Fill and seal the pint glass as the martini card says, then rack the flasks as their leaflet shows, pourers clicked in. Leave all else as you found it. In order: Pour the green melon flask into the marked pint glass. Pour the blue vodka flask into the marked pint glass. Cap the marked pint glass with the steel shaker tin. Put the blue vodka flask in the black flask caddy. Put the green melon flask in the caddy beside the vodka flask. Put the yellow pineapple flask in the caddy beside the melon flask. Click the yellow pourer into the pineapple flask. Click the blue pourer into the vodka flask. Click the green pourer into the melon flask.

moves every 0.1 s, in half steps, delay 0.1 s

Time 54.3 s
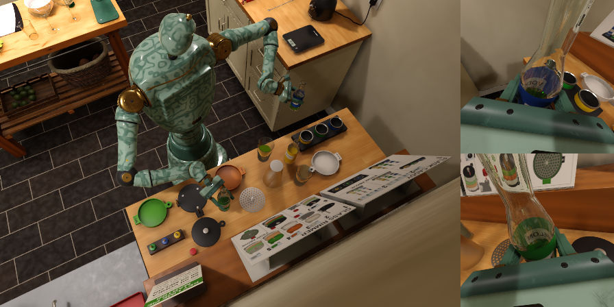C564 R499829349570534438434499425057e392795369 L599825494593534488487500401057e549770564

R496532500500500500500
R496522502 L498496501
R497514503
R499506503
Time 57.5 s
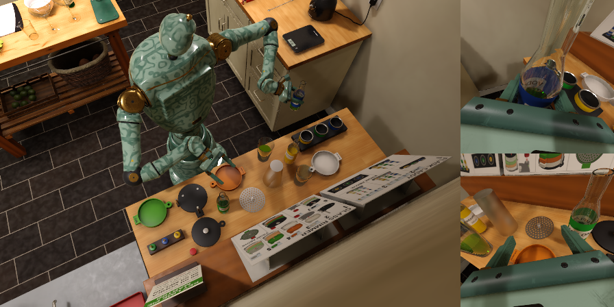C564 R499822383575545452447497415092e397799372 L599825494593534488487500401057e549770564

R601470538510470520505
R604470521510470520500
R605470512510468520505
R601470508510470520500
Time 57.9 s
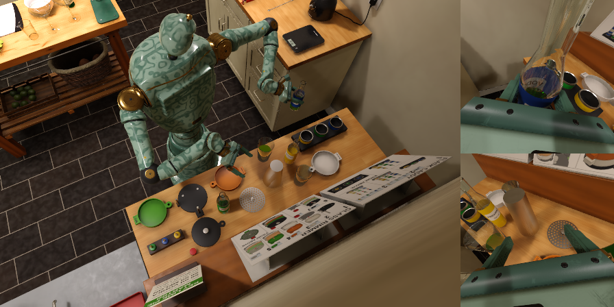C564 R524816392575560473469496405108e418791371 L599825494593534488487500401057e549770564

R596470506511472517500
R573476504509478511500
R546482500505486507500
R519490499
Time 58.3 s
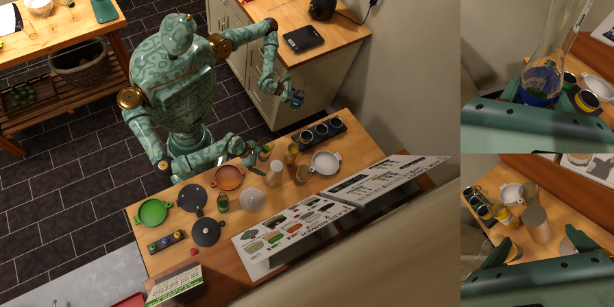C564 R541811393571570490486500401108e434778374 L599826494593534488487500401057e549770564

R504496498500498500500
hold
hold
hold
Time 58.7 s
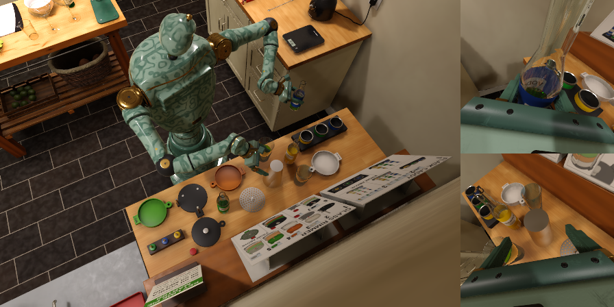C564 R544810393570571492489500401108e437777375 L599826494593534488487500401057e549770564

hold
R499500498
hold
hold
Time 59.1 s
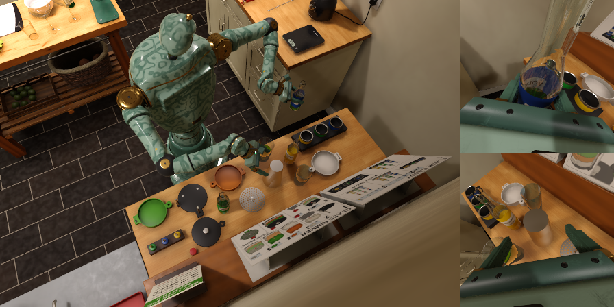C564 R544810393570571492489500401108e437777375 L599826494593534488487500401057e549770564

hold
R510510498500500500496
R523524497500500500487
R536536498
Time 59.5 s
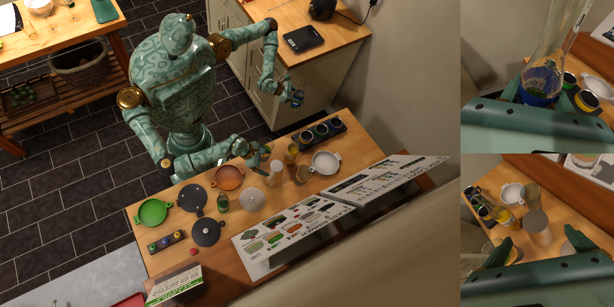C564 R546812392570571492489500401096e437777375 L599825494593534488487500401057e549770564

R547544498500502500500
R545544499
R539540499500500500500
R531534496
